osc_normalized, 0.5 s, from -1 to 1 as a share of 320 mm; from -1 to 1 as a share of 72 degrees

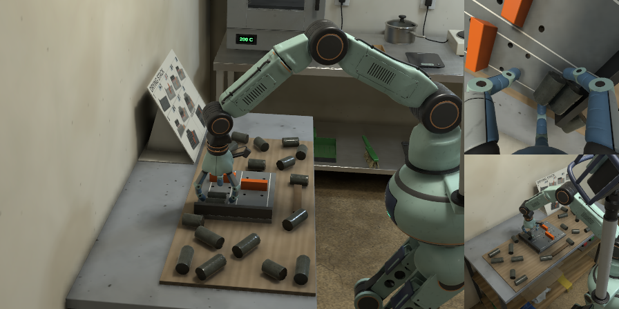R 568 87 57, 0 -15 -99, -1 99 -15, 78, tips 0 -47 147, 41 24 146, -41 24 147. Base. Camera 374 1714 993, 9 -89 -44, -99 -10 2

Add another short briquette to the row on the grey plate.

[0.013, -0.025, 0.077, 0.000, 0.000, -0.004, -0.12, 0.000, 0.000, 0.000, 0.000, 0.000, 0.000, 0.000, 0.000, 0.000, 0.000, 0.000, 0.000]
